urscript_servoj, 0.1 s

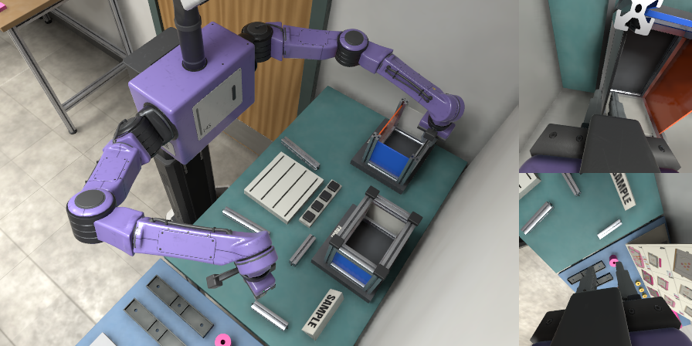R joints 129 55 58 91 -34 -110 -6, 531 -329 297, 0 0 -100, 95 -32 0, 38. L joints 91 40 80 47 -64 -104 -49, 643 456 153, -1 24 -97, -100 -2 0, 17. Torso joints 822. Base. Camera 712 -550 1239, -33 42 -84, 78 63 1
servoj([2.2474, 0.9641, 1.0042, 1.5852, -0.5863, -1.9174, -0.1115]) # right
rq_move(153) # right
servoj([1.5896, 0.7066, 1.4013, 0.8204, -1.1244, -1.8116, -0.8579]) # left
rq_move(208) # left
set_torso([0.822])
set_base([0.000, 0.000, 0.0000])

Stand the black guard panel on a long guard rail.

servoj([1.5948, 0.7074, 1.4012, 0.8226, -1.1217, -1.8179, -0.8546]) # left
set_base([0.000, 0.000, 0.0002])
